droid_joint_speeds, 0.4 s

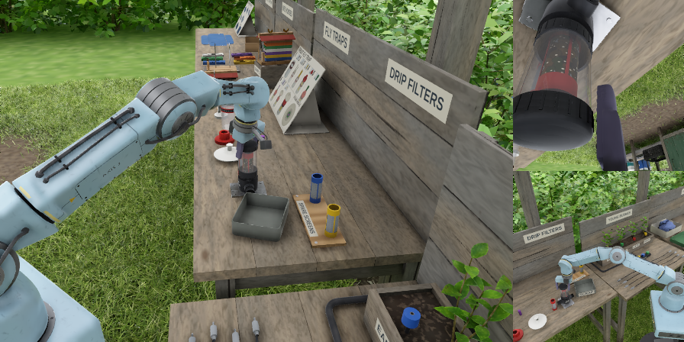R joints 12 63 27 48 -38 85 -110, 754 8 142, 0 20 -98, -100 -1 -1, 69. Torso joints 575. Camera -60 -641 669, 71 51 -49, 59 -81 1

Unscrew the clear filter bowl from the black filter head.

[-0.38, -0.20, -0.80, 0.29, 0.86, -0.63, 1.67, 0.04, 0.000]
